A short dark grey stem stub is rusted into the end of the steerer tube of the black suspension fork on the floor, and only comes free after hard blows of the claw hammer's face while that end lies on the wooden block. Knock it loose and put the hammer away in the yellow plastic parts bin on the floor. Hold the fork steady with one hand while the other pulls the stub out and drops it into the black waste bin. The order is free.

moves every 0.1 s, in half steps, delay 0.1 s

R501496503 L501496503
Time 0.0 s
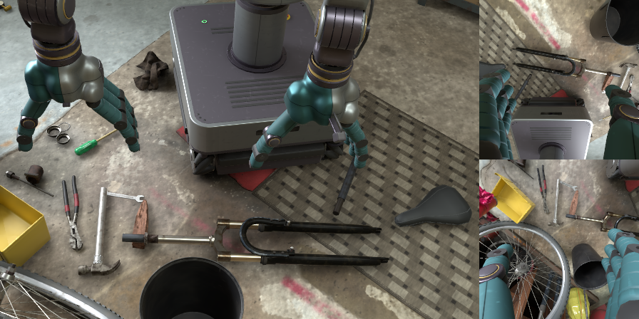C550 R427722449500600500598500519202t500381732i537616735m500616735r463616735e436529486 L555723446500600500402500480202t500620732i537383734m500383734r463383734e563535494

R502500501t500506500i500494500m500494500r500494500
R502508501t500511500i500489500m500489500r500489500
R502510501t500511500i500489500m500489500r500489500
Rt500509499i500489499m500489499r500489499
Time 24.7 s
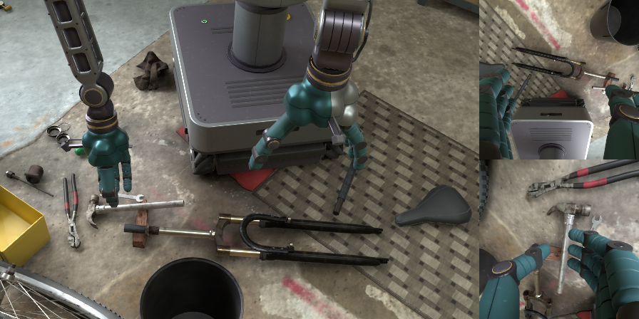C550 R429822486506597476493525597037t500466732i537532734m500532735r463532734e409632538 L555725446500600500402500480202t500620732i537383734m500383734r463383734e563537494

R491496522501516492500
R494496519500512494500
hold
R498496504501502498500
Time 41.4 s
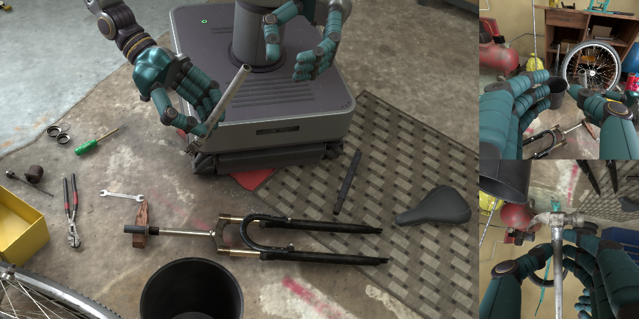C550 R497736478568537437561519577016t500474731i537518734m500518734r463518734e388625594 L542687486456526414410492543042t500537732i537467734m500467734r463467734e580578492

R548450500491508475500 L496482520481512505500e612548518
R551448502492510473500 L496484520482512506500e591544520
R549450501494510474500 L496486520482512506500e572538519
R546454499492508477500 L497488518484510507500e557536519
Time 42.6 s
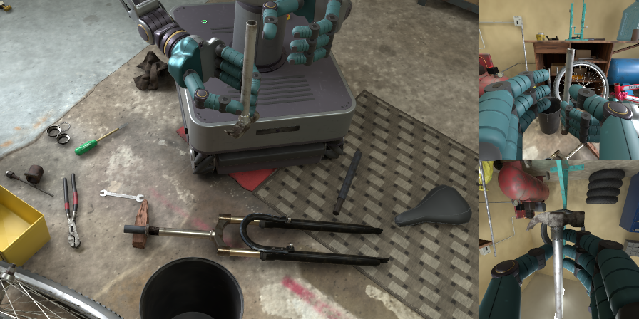C550 R518715476566503425575500566016t500474731i537518734m500518734r463518734e402642606 L540680494445500416416500555042t500537732i537467734m500467734r463467734e616596500

hold
hold
hold
L501496503
L501494503
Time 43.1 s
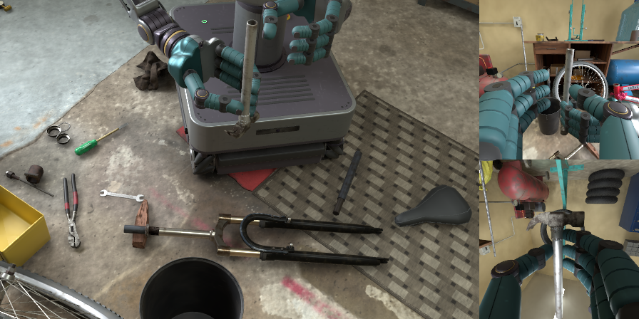C550 R518715476567503425575500567016t500474731i537518734m500518734r463518734e402642606 L540680494445500416416500555042t500537732i537467734m500467734r463467734e616596500

hold
hold
hold
L481498492499500497500e514500503
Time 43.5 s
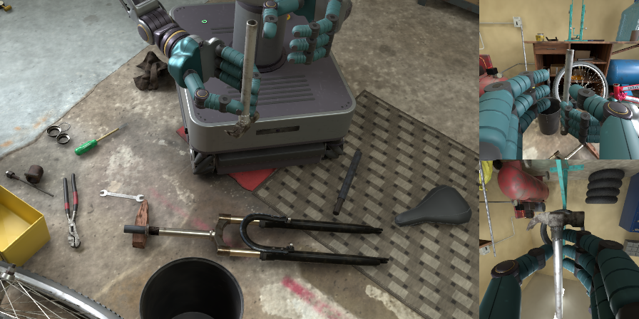C550 R518715476567503425575500567016t500474731i537518734m500518734r463518734e402642606 L540679494445500416416500555042t500537732i537467734m500467734r463467734e616596500

L459498479497500497500t500497499i500501500m500501500r500501500e527504509
L439498464494500498500t500499500e537512515
L434498456494502498500t500498500e544512518
L440498452t500496499i500502500m500502500r500502500e554510522
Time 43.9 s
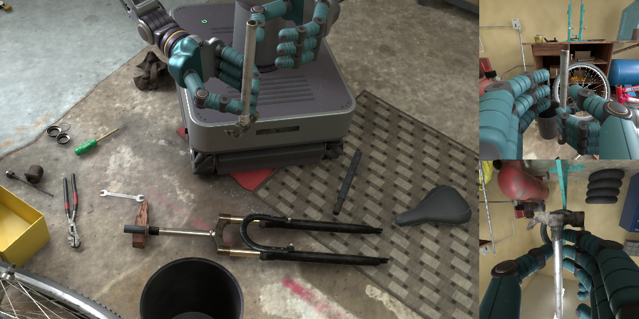C550 R518715476567503425575500567016t500474731i537518734m500518734r463518734e402642606 L530680489446498416416503554040t500535731i537467734m500467734r463467734e620597501

L455496451t500501500i500499500m500499500r500499500e556504523
L467494459t500501500i500499500m500499500r500499500e536494513
L479494468t500499501i500502501m500502501r500502501
L488496482t500497500i500504500m500504500r500504500
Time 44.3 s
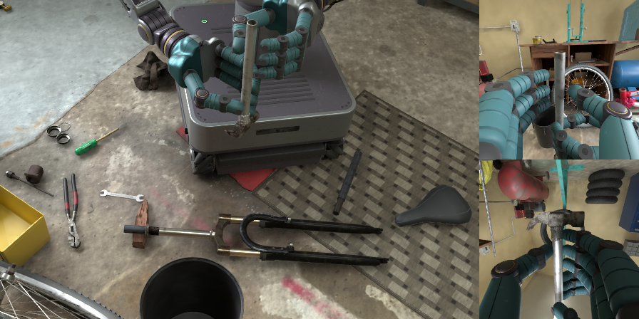C550 R518715476567503425575500567016t500474731i537518734m500518734r463518734e402642605 L521679479446497416416504554039t500535731i537467734m500467734r463467734e629601506

L496496494501502498500t500496500
Lt500496500i500505500m500505500r500505500
Lt500496500i500505500m500505500r500505500
Lt500496500
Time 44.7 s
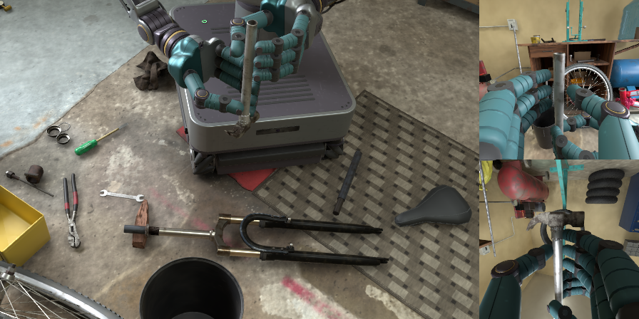C550 R518715476567503426575500567016t500474731i537518734m500518734r463518734e402642605 L520679477445498416416504555031t500531731i537472734m500472734r463472734e628599505

Lt500496500i500505500m500505500r500505500
Lt500496500i500505500m500505500r500505500
Lt500496500i500505500m500505500r500505500
Lt500496500i500505500m500505500r500505500
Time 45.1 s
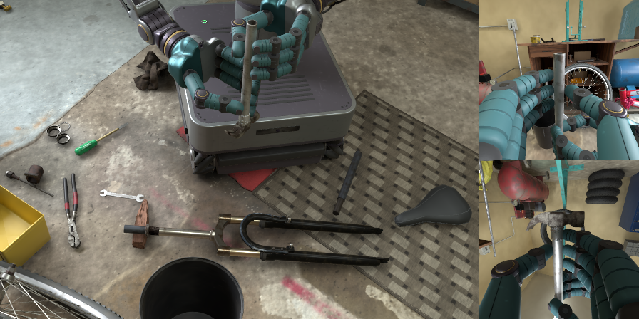C550 R518715476567503426575500567016t500474731i537518734m500518734r463518734e402642605 L520679477445498416416504555021t500527731i537478735m500478735r463478735e629599505

Lt500501500i500505500m500505500r500501500
Lt500497499i500502499m500502499r500502499
Lt500489496i500504498m500504498r500505498
Lt500481493i500506497m500507497r500508497
Lt500481493i500508497m500508497r500509497
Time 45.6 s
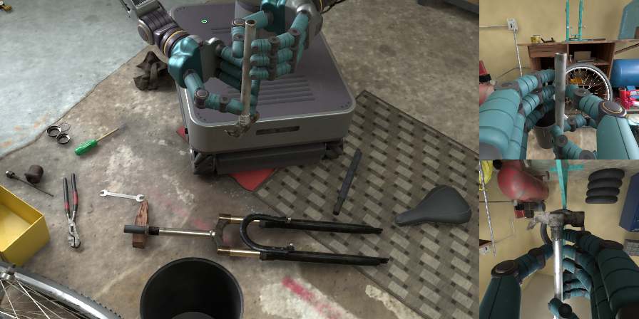C550 R518715476567503426575500567016t500474731i537518734m500518734r463518734e402642605 L520679477445498416416504555018t500526732i537480734m500480735r463480734e629599505

Lt500482493i500510497m500510497r500510497
Lm500510496r500510496
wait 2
Lt500491496i500505498m500505498r500505498
Lt500499500i500499500m500500501r500500501
Lt500501500m500499500r500499500
Lt500501500i500498500m500498500r500498500
Lt500502500i500498500m500498500r500498500
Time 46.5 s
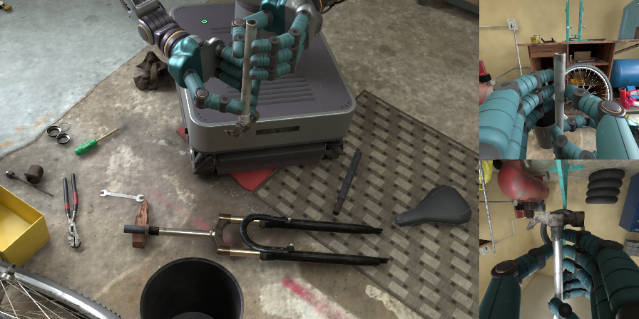C550 R518715476567503425575500567016t500474731i537518734m500518734r463518734e402642606 L520679477445498416416504555018t500525732i537479735m500479735r463479735e628599505

Lt500502500i500497500m500497500r500497500
Lt500505500i500494500m500494500r500494500
hold
Lt500502500
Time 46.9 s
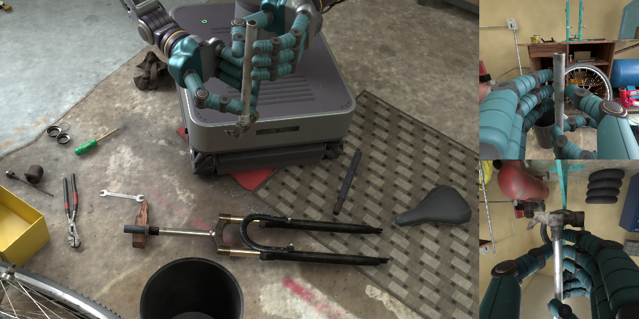C550 R518715476567503425575500567016t500474731i537518734m500518734r463518734e402642605 L520679477445498416416504555026t500529732i537475735m500475735r463475735e628599505

hold
L503496503
L506496507
L505498509t500495500i500506500m500506500r500506500
hold
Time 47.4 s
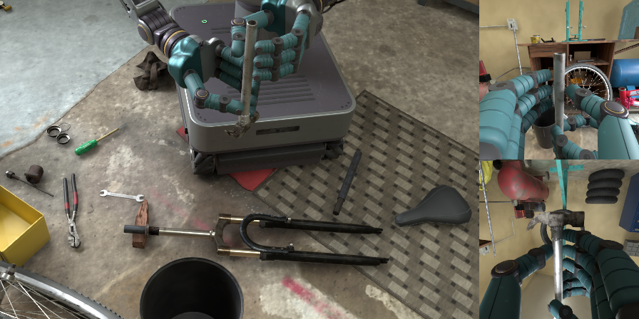C550 R518715476567503425575500567016t500474731i537518734m500518734r463518734e402642605 L520679478445498416416504555030t500530732i537472735m500472735r463472735e629599505

L501496503t500495500
Lt500495500i500506500m500506500r500506500
Lt500501500i500501500m500506500r500506500
Lt500499499i500501499m500501499r500501499
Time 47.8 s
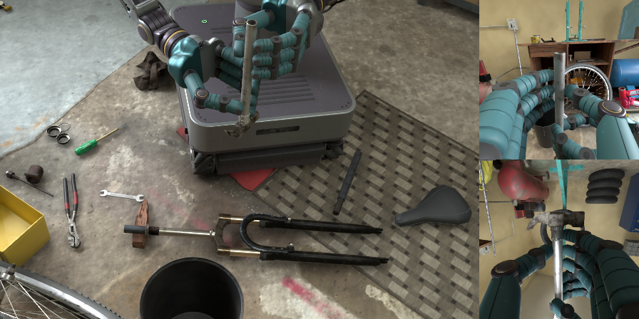C550 R518715476567503425575500567016t500474731i537518734m500518734r463518734e402642605 L521679478445498416416504555020t500526732i537478735m500478735r463478735e629599505

Lt500492497i500504498m500503498r500503498
Lt500483494i500508497m500506497r500506497
Lt500479492i500510496m500509496r500509496
Lm500510496
Li500511496r500510496
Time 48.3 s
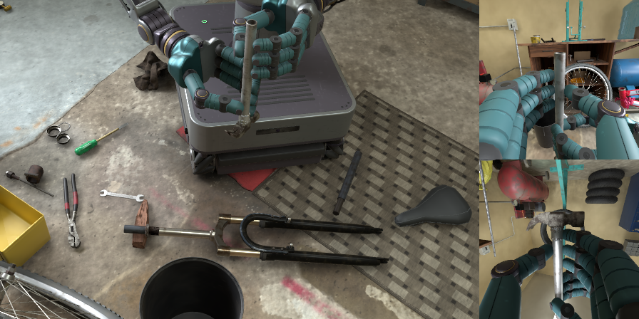C550 R518715476567503426575500567016t500474731i537518734m500518734r463518734e402642605 L521679478445498416416504555017t500524731i537479734m500479734r463479734e629599505

Rt500514495m500490496
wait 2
R500498500t500507497i500495498m500495498r500495498
Rt500501500i500501500m500500501r500500501
Rt500499500m500501500r500501500
R501496503t500499500i500502500m500502500r500502500 L501496503
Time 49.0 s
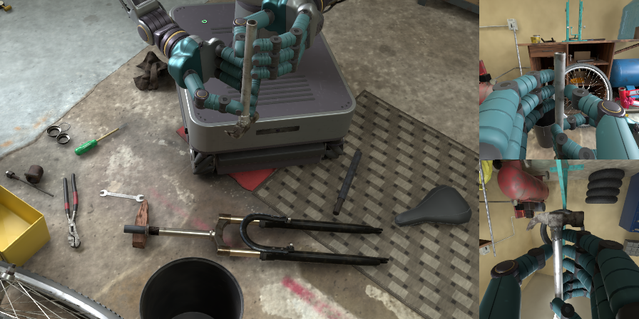C550 R518715476567503426574500567018t500473731i537518734m500518734r463519734e402642605 L521679478445498416416504555017t500524731i537479734m500479734r463479734e629599505

Rt500498499i500502499m500502499r500502499
Rt500497500i500503500m500503500r500503500
Rt500493500i500511500m500510500r500509500
Rt500494501
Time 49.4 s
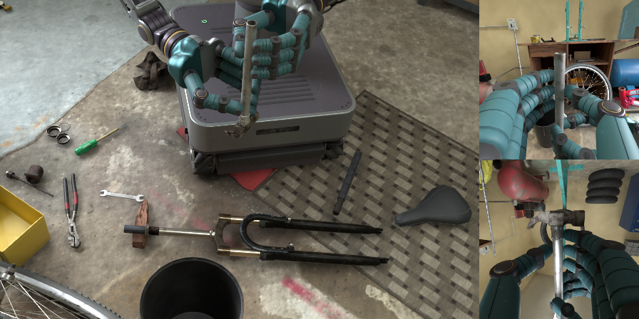C550 R518715476567503425575500567022t500470731i537521734m500521734r463521734e402642605 L521680478445498416416504555017t500524731i537479734m500479734r463479734e629599506

Rt500497501r500507500
Rt500501500i500503500
R499498502500496500500t500502500 L502494501500504500500
R499498502498488499500 L503494499500512500500
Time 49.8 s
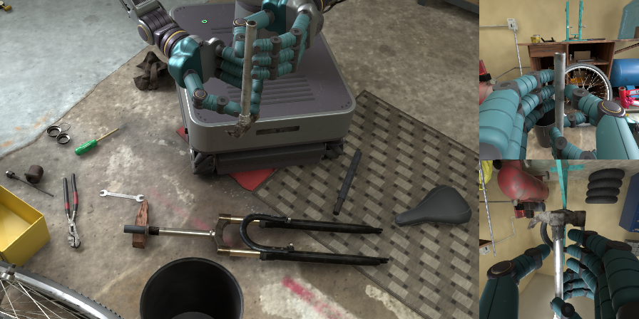C550 R518715476567503425575500567036t500466732i537530734m500530734r463530735e402642605 L521680478445498416416504555017t500524731i537479734m500479734r463479734e629599505

R498500499495478496500 L505494498500522500500
R497500497493468495500 L506496496500530500500
R496500494493462495500 L509494495498534499500
R496498494493460495500 L509494495499536497500
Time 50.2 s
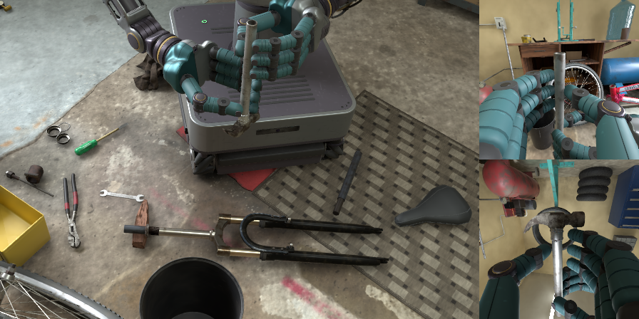C550 R518715477576499435565500576035t500467731i537531734m500530734r463530735e397637590 L521680478435498424424503565017t500524731i537479734m500479734r463479734e630591503

R497500492495460496500 L507494494501538498500
R498500495497458497500e510468366 L507494494501538498500e478436480
R499498493498458499500 L506496492501536498500e470442479
R499498493499460502500 L506494492499536497500
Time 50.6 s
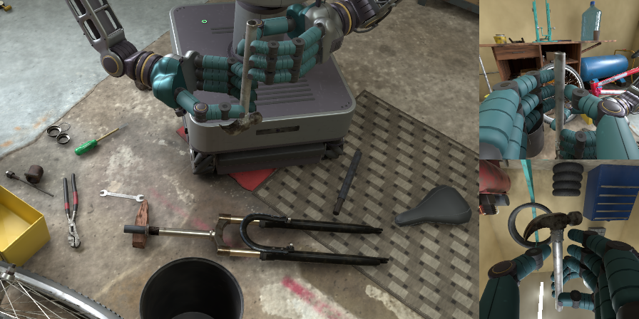C550 R517715476590494458542501591035t500467731i537531734m500530734r463530735e395629561 L521679478417499444444504583017t500524731i537479734m500479734r463480734e628578500

R499498491499460502500 L506494492499536497500
R500498494499460502500 L506494492499536497500
R501496492499460502500 L503496493501534498500
R500496494499464502500 L500494494501532498500
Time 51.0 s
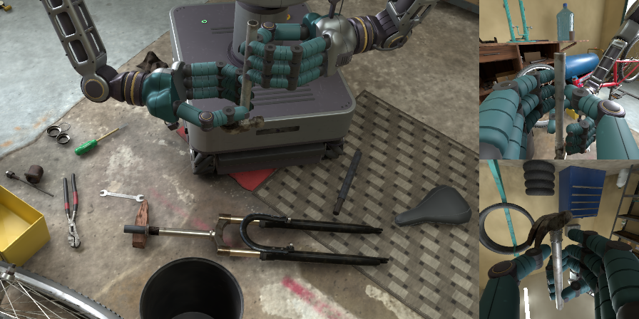C550 R516715475599494484516502599035t500467731i537531734m500530734r463530735e402624538 L522680477406500467467504594017t500524731i537479734m500479734r463480734e622570496

R502496494499470502500 L500494496500526500500
R503498499499478502500 L502494496500520500500
R504498500499486502500 L503496499500510500500
L500494500498504499500
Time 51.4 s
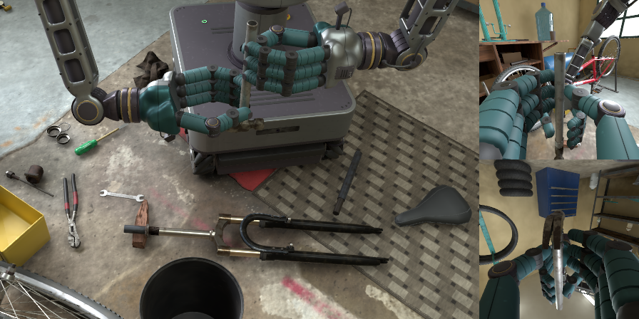C550 R516715474600495506495502600035t500467731i537531734m500530734r463530735e411622523 L522680476401500487487504599017t500524731i537479734m500479734r463480734e616568494

hold
R499496502
R499496502500500500500 Lr500509498
hold
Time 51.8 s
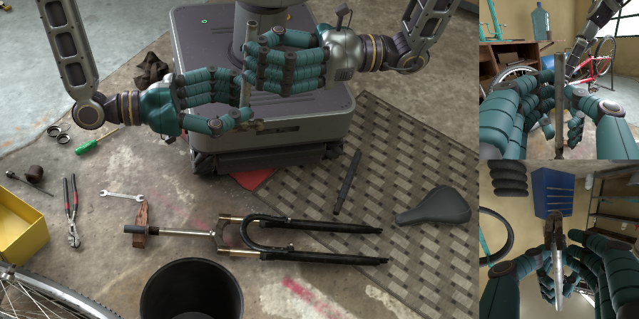C550 R517715474600496508492502600035t500467731i537531734m500530734r463530735e413622522 L522680476401501489489504599017t500524731i537479734m500479734r463479734e615567494

hold
hold
hold
L501492503
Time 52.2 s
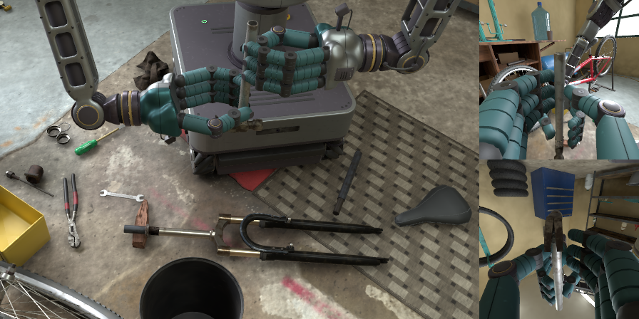C550 R517715474600496509491502600035t500467731i537531734m500530734r463530735e413622521 L522680476401501489489504599017t500524731i537479734m500479734r463479735e615567494

R501498503
hold
L502494501
R502496501
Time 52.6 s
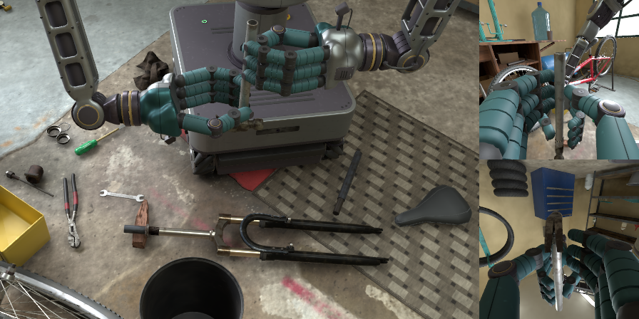C550 R517715474600496509492502600035t500467731i537531734m500530734r463530735e413623521 L522679476401501489489504599017t500524731i537479734m500479734r463479735e615567494

hold
Rt500502500i500498500m500498500r500497500
R498496499t500501500i500499500m500499500r500499500
R495496496t500505498i500497499m500497499r500497499
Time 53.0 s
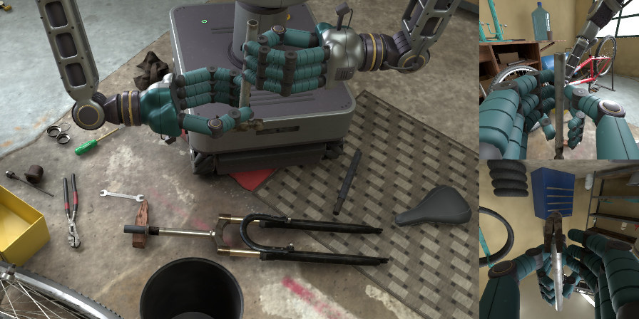C550 R517715474600496509492502600033t500468731i537530734m500530734r463529735e413623521 L522679476401501489489504599017t500524731i537479734m500479734r463479735e615567494

Rt500503500i500496500m500496500r500496500
Rt500503500i500496500m500496500r500495500
Ri500496501m500496501
Rt500503501i500496500m500496500r500495500
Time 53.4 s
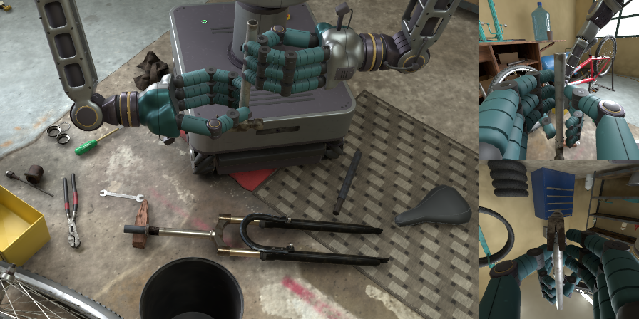C550 R516715474600496509491502600026t500471731i537526734m500526734r463525734e413622521 L522679476401501489489504599017t500524731i537479734m500479734r463480735e615567494

Rt500503501i500495500m500495500r500495500
Rt500499501i500495500m500495500r500495500
Rt500498500i500495500m500495500r500501500
Ri500495500m500495500r500501500
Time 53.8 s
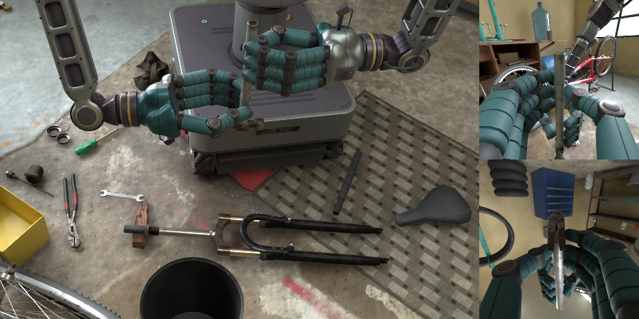C550 R516715474600496509492502600021t500472732i537521735m500521735r463521735e413623521 L522679476401501489489504599017t500524731i537479734m500479734r463480735e615567494

Ri500495500m500499500
Ri500495500
Rt500502500i500499500m500498500r500499500
Rt500509497i500497498m500495498r500495498
Rt500516494i500493497m500491497r500492497
Rt500520493i500490496m500489496r500490497
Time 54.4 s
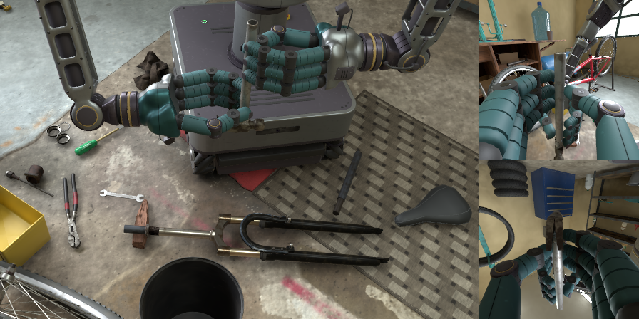C550 R516715474600496509492502600019t500471732i537517735m500518735r463521734e413623521 L522679476401501489489504599017t500524731i537480734m500479734r463479735e615567494

Rt500518493r500492497 Li500510497m500509497r500510496
Rt500518493
hold
Ri500490496
hold
Lt500490496i500505498m500504498r500505498
Lt500499500i500501500m500501500r500501500
Lt500501500i500499500m500499500r500499500
Lt500502500i500498500m500498500r500498500
Li500497500m500498500r500498500
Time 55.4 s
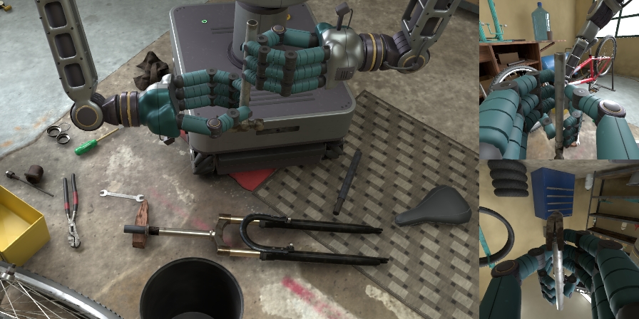C550 R516715474600496509492502600017t500473731i537516734m500518735r463519734e413623521 L522679476401501489489504599019t500526732i537479735m500478735r463479735e615567494

Lt500502500i500497500m500497500r500497500
Lt500509500i500491500m500491500r500491500
Lt500512500i500489500m500489500r500488500
Lt500509500
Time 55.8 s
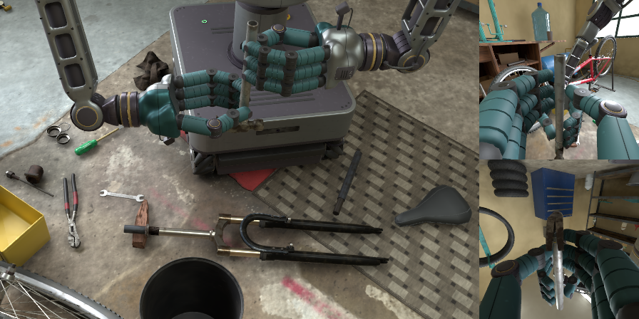C550 R516715474600496509492502600017t500473731i537516734m500518735r463519734e413623521 L522679476401501489489504599026t500529732i537474735m500475735r463475735e615567494

Lt500504500m500495500
hold
hold
L512496503t500505500i500495500m500495500r500495500
L532496507t500508500i500492500m500492500r500492500
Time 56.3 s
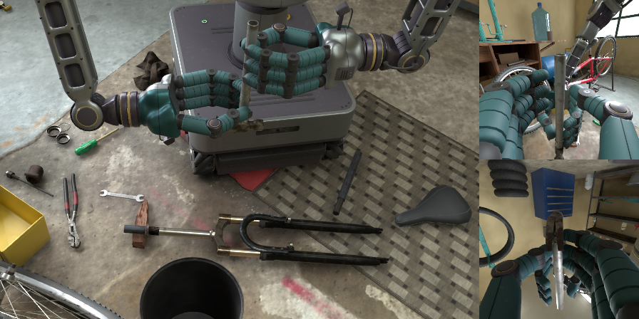C550 R516715474600496509492502600017t500473731i537516734m500518735r463519734e413623521 L522679476401501489489504599044t500538732i537465735m500466735r463465735e615567494

L557496508
L576496510
L584496511m500498500
L582498512
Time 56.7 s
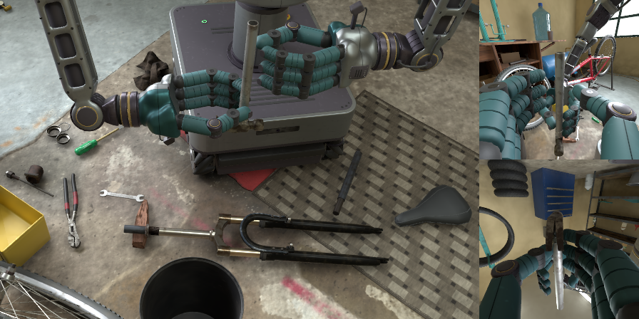C550 R516715474600496509492502600017t500473731i537516734m500518735r463519734e413623521 L532679477401501489489504599058t500545732i537458735m500458735r463457735e621566496

L573498511
L562496508e522510509
Re503508503 L543496507
L518496503499500502500
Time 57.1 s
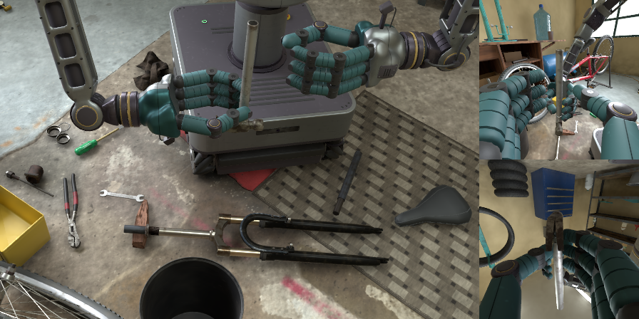C550 R516715474600496508492502600017t500473731i537516734m500518735r463519734e413623521 L547679479401501489489504599060t500545732i537458735m500457735r463457735e628566498

hold
hold
hold
hold
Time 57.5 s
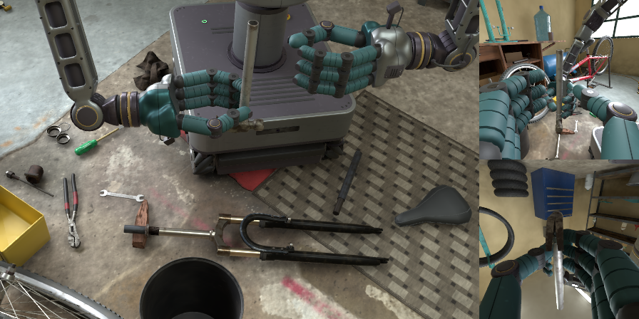C550 R516715474600496509491502600017t500473731i537516734m500518735r463519734e413623522 L549679479401501489489504599060t500545732i537458735m500457735r463457735e629567498

hold
L502498501
L502500501
hold
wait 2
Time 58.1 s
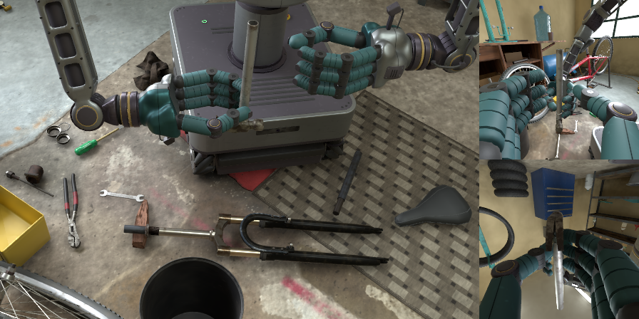C550 R516715474600496509492502600017t500473731i537516734m500518735r463519734e413623522 L549679479401500489489504599060t500545732i537458735m500457735r463457735e629567498

Lt500504501i500493502m500496501r500494501
Lt500517505i500473504m500479505r500474504
Lt500548506i500431501m500460504r500431501
Lt500562501i500394476m500439500r500394476
Lt500558495i500410469r500410469
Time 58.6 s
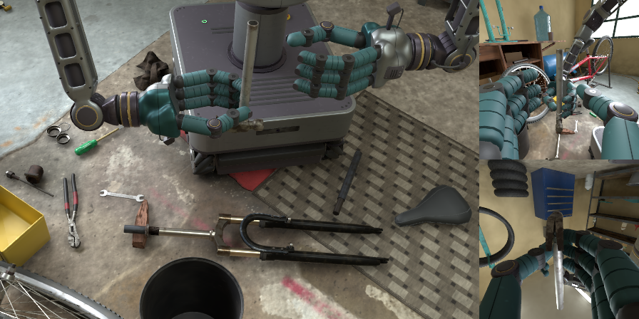C550 R516715474600496509492502600017t500473731i537516734m500518735r463519734e413623522 L549679479401500489489504599095t500561737i537429740m500438739r463429740e629567498

Lt500535493i500448472m500466495
Lt500517495i500480485m500484496r500479484
Lt500505499i500492493
Lt500504499
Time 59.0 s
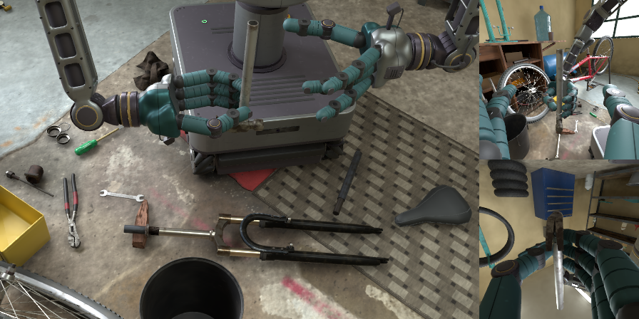C550 R516715474600496509492502600017t500473731i537516734m500518735r463519734e413623522 L549679479401500488488504599200t500616733i537340710m500387736r463340710e629567498

hold
R499496502 L501498503t500497499m500502500
R491504501497500507500 L502508505502500496500t500490500m500508500
R483516499496498516500 L503520508502498490500t500489500m500512500
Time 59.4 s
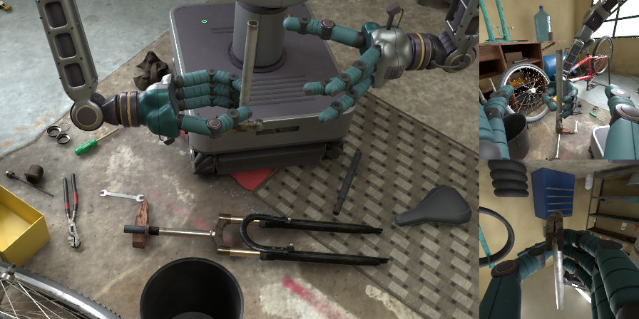C550 R516715474600496509492502600017t500473731i537516734m500518735r463519734e413623522 L549679479401500489489504599202t500618732i537336706m500384735r463336707e629567498

R471528497494498526500 L504530510503496486500t500490500m500511500
R465536496493496532500m500489495 L504540510505496483500t500492499m500511499
R460538499493496534500 L505548513506496479500m500511500
R460540497492496536500 L505552513506496474500t500495500m500511500
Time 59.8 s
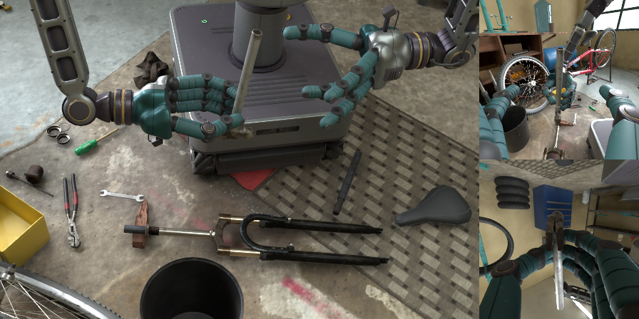C550 R511722473599511510490504599017t500473731i537516734m500518734r463519734e409616520 L550686480401509487487503599178t500605733i537336706m500399735r463336706e628567498

R462540497494496536500 L507556514505496472500t500494500m500512500
R460540497494496536500 L507556514505496472500t500492500m500512500
R460540497494496536500e493446475 L505556515507496473500t500491500m500512500
R460540497494494536500e497448475 L504556512507496473500t500492499m500512500
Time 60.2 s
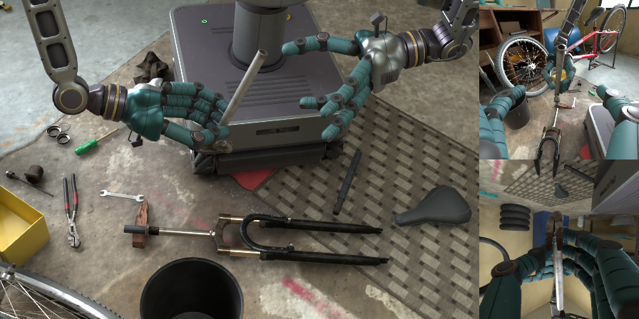C550 R503732472593535511487505599017t500473731i537516734m500518734r463519734e406604515 L551699483405526485484501599156t500598732i537336706m500413735r463336706e624565497

R463538496492494536500e503448471 L505556515507496473500t500492499m500512500
R463538496492496536500 L505556513507496473500t500492500m500512500
R462540497494496536500 L503554514507496473500t500491500m500512500
R464540498494496536500 L499556513505496472500t500490500m500512500e453490487
